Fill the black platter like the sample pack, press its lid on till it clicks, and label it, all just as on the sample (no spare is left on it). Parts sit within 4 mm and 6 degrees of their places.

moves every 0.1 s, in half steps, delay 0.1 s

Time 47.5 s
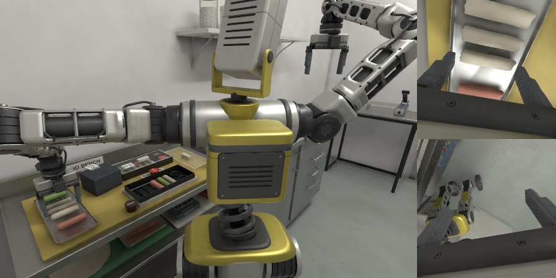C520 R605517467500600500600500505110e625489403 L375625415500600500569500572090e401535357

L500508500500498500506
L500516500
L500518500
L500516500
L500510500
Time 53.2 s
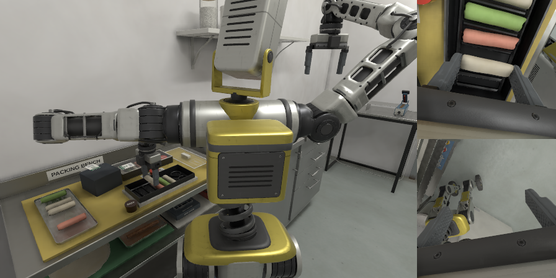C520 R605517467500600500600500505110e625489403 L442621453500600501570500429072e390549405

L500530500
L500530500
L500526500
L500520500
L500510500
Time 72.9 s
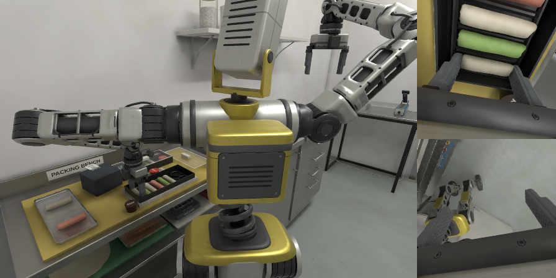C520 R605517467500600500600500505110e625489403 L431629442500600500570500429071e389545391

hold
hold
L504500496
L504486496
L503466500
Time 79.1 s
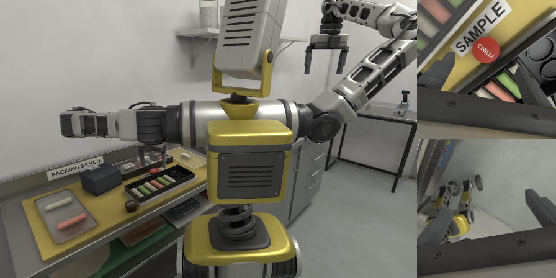C520 R605517467500600500600500505110e625489403 L438620483500600500599500484090e396552425

L499508507
L499502499500500500500
hold
L500500500
L500500500500500500461
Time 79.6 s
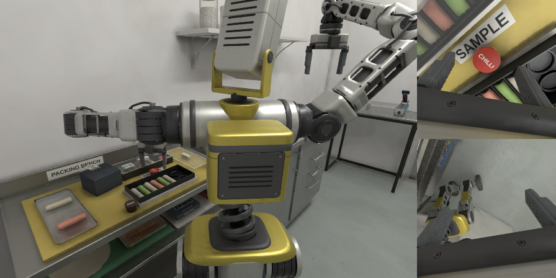C520 R605517467500600500600500505110e625489403 L438622485500600500599500488090e397552428

hold
hold
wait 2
L500502500
L500506500500502500500
L500516500
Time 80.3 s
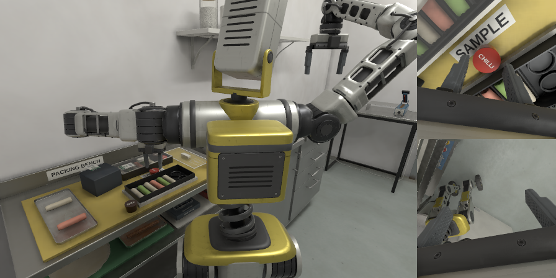C520 R605517467500600500600500505110e625489403 L438622485500600500599500488051e397552428

L500522500
L500526500
L500528500
L500518500
hold
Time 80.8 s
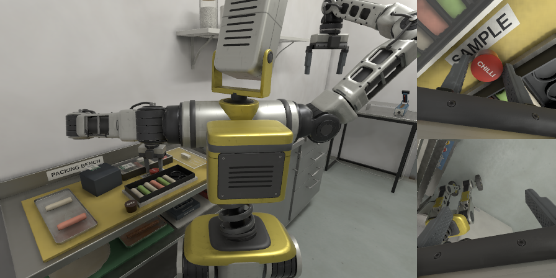C520 R605517467500600500600500505110e625489403 L438629485500600500599500487051e398555429

hold
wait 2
L500500500500500500497
hold
L500500500500500500497
hold
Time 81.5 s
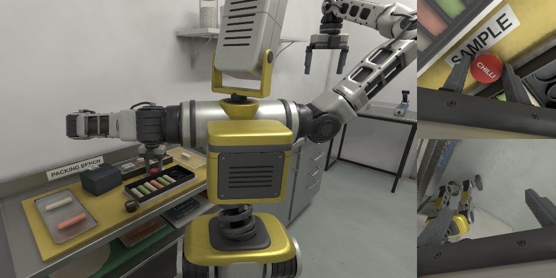C520 R605517467500600500600500505110e625489403 L438629485500600500599500487048e398555429

L500500500500500500497
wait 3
L500492500
L500476500
L503456500500496500500
L510438498500488500500
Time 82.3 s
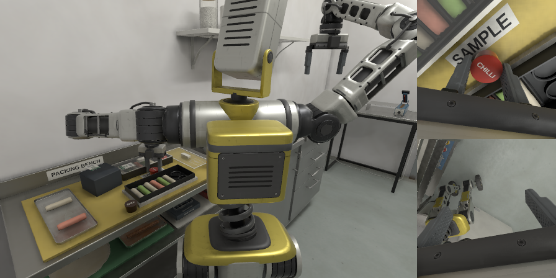C520 R605517467500600500600500505110e625489403 L438627485500600500599500487043e397554428

L522438493500472500500
L538454488500454500500
L547474486500444500500
L550488486500440500500
L550498486500438500500e513498525
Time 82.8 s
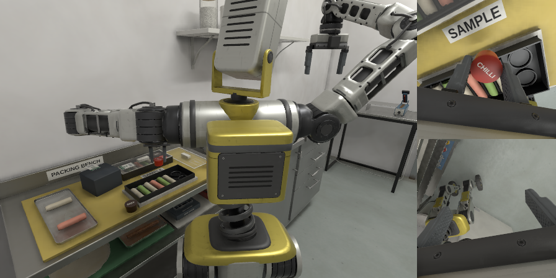C520 R605517467500600500600500505110e625489403 L446613482500600500598500520043e398551430

L550504486500438500500
L550508486501438499500
L550510486501438499500
L550512486499438499500
L549514487499440499500
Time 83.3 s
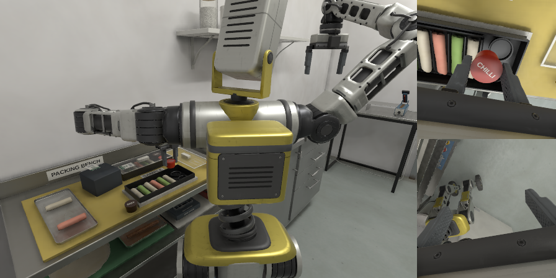C520 R605517467500600500600500505110e625489403 L459614478500600500570500571043e402553436

L545514489500446500500
L538514488500454500500
L528512490500464500500
L519508493500474500500
L513506498500484500500
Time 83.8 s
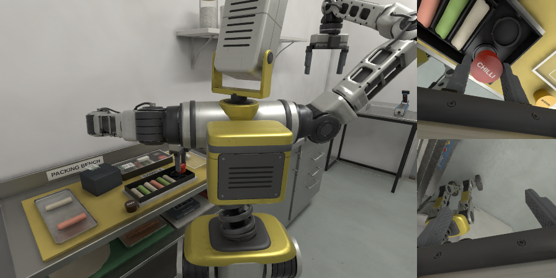C520 R605517467500600500600500505110e625489403 L471618475500600500530500595043e407557442

L506502500
hold
hold
hold
L499512499
L499524499500498500500
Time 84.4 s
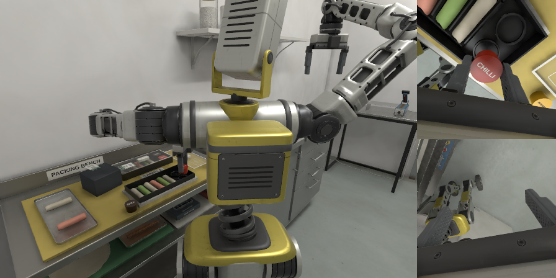C520 R605517467500600500600500505110e625489403 L472619475500600500523500597043e408558443

L499532499
L500532500
L500526500
L500520500
L500512500
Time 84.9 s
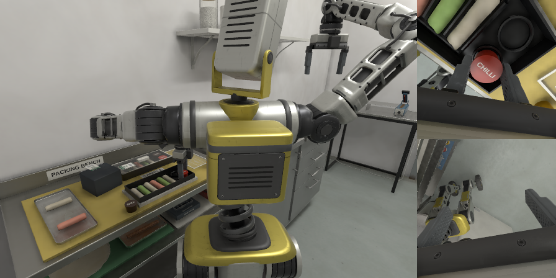C520 R605517467500600500600500505110e625489403 L472626474500600500523501597043e408561443

hold
hold
L500500500500500500504
hold
L500496500
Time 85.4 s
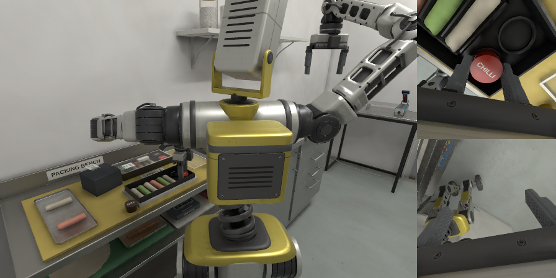C520 R605517467500600500600500505110e625489403 L472628474500600500523500597047e409562443

L500480500
L497460497501502499500e490474496
L483450480500516497500
L466452460497530495500
L450466442495544490500
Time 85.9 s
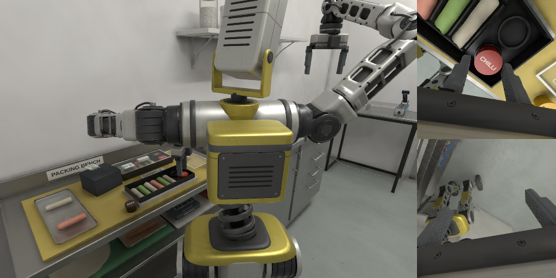C520 R605518467500600500600500505110e625489403 L471620473501600500528500596047e406557441

L440482429495554488500
L437494423492556488500
L439500422490558491500
L440504420490558491500
L438508419488558492500
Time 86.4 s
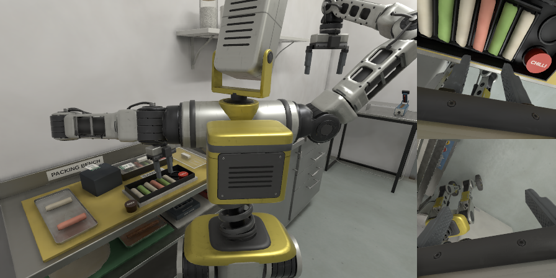C520 R605517467500600500600500505110e625489403 L455615453509599491570500572047e392551416

L437510417487558494500
L437512417487558494500
L443514423488556495500
L450514429489550498500
L460516443490538499500
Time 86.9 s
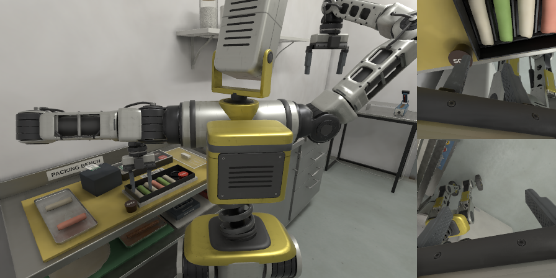C520 R605517467500600500600500505110e625489403 L438618431507597476597500525047e389544392

L471518461493528499500
L483510480496516502500
hold
L500500500500500500500
hold
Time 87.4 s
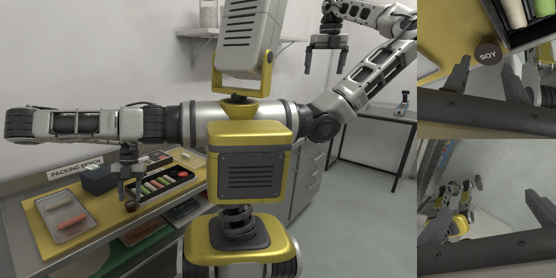C520 R605517467500600500600500505110e625489403 L431621422501595469600500503047e390542385

hold
L500504503500494500503
L500508503500490500500
L500514500500492500500
L500520500
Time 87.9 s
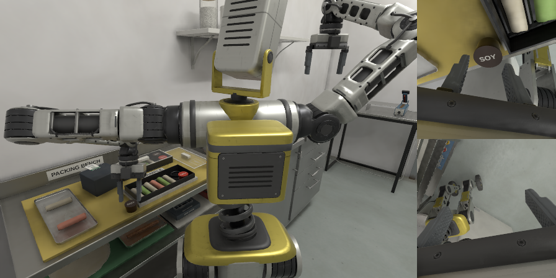C520 R605517467500600500600500505110e625489403 L431623422502595469600500508050e390542386

L500526500
L500528500
L500518500
hold
hold
